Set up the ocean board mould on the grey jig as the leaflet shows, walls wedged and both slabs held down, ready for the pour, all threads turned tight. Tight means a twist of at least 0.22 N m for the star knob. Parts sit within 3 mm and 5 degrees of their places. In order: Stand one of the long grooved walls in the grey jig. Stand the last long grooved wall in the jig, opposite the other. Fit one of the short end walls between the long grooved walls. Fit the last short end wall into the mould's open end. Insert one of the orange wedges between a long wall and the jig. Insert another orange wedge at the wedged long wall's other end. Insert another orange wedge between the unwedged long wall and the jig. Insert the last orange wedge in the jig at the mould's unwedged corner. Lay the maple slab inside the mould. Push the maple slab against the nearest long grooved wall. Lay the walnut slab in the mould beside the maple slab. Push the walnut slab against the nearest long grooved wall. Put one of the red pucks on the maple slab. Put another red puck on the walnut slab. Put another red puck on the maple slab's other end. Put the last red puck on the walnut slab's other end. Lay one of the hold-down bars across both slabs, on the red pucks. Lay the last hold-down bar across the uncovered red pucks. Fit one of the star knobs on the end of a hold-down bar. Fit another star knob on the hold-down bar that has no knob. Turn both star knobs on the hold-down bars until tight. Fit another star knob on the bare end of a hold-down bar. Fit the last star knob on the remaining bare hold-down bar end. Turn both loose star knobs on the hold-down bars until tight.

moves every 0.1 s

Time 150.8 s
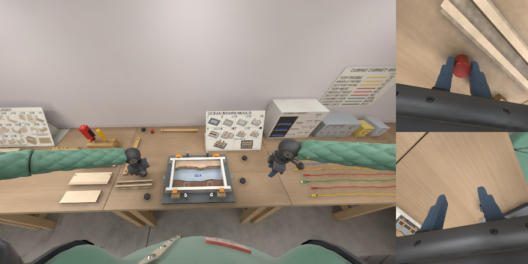C547 R602675341500600500465500406051e690558274 L410705350500600500415500447026e320584289 E500546

hold
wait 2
L504486501500501500500e501494506
L512473503500503500500e502491509
L528468507500506500500e509495520
L544470509500509500500e518501533
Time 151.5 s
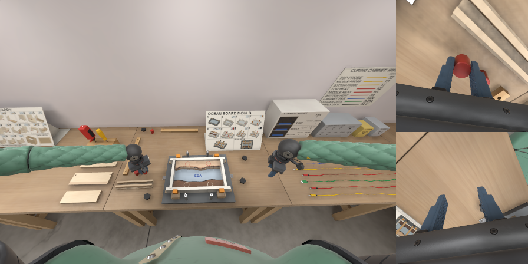C547 R602675341500600500465500406051e690558274 L416696351500600500413500451026e322581292 E500546

L555472511500512500500e525504542
L559474511500513500500e531505546
L561477511500513500500e535506548
L561479511500513500500e539506549
L561484510500513500500e543508548
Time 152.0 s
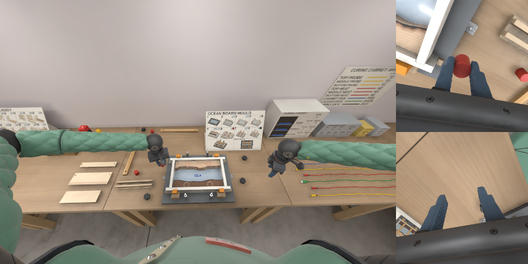C547 R602675341500600500465500406051e689558273 L446684357499600500404500472026e336583315 E500546

L562489510500513499500e547509547
L563498510500513499500e552512546
L559506509500513500500e553513542
L547512507500510500500
L532515505501507499500
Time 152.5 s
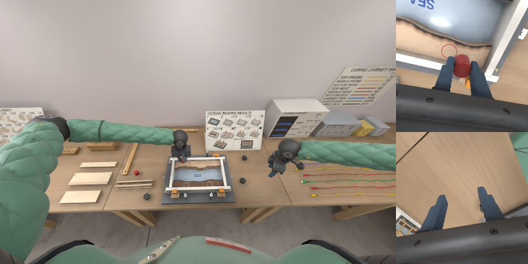C547 R602675341500600500465500406051e689558273 L476684363499600499400499494026e360588336 E500546

L515520502
L503522500
L498515498
hold
L499500499500500500500
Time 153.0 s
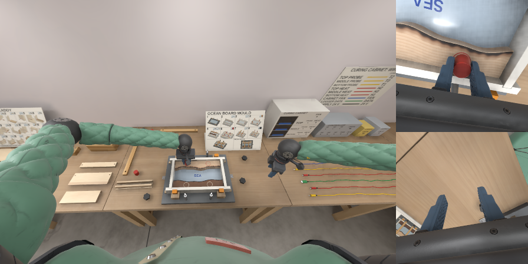C547 R601675341500600500465500406051e689558273 L480692364500600500400500497026e365594337 E500546

hold
L500500499500500500515
hold
hold
hold
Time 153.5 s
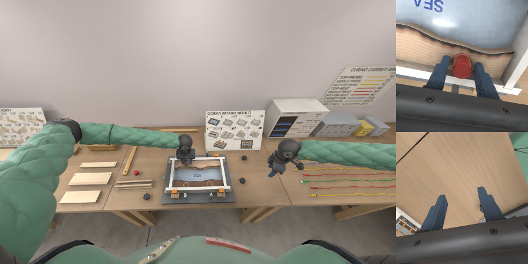C547 R601675341500600500465500406051e689558273 L480693364500600500400500497041e365594337 E500546

hold
hold
hold
L499488499
L498478499
L494475499
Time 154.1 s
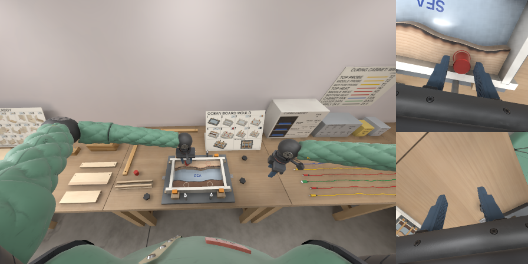C547 R601675341500600500465500406051e689558273 L480688364500600500400500497041e364592337 E500546

L487479497
L474484496
L462489494
L451495492e464487475
L445500491500500500503e463487471
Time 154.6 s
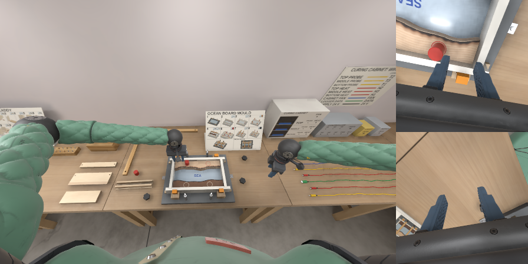C547 R601675341500600500465500406051e689558273 L465681362500600500400500497041e350585329 E500546

L442504492e463490467
L442506492500500500503e464490465
L439509491
L438510491
L439510490
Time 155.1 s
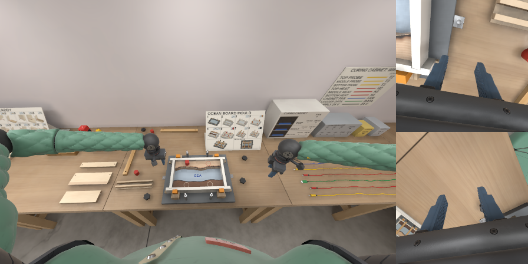C547 R602675341500600500465500406051e689558273 L435685358500600501400500497045e330579308 E500546

L437510490
L437510490e475489461
L440510491e479488465
L446509492
L458507493
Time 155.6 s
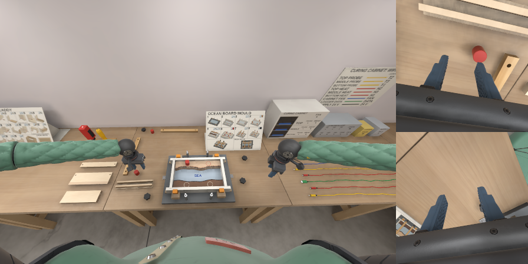C547 R602675341500600500465500406051e690558274 L404691353501600500400501497045e317573286 E500546

L475504496
L492500498
hold
hold
hold
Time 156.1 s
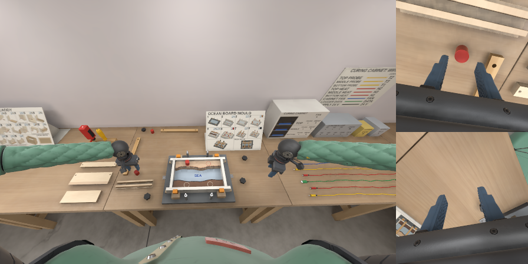C547 R602675341500600500465500406051e690558274 L398693352500600500400500497045e315572281 E500546

hold
L500512499
L499525500
L499530500
L500524499
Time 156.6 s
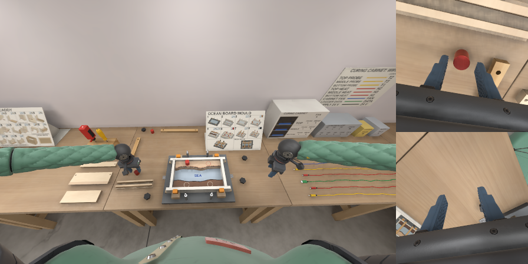C547 R602675341500600500465500406051e690558274 L397701353500600500400500497045e317576284 E500546

L500514499
L500504499500500500500
hold
L500498498500500500460
L500498499500500500460
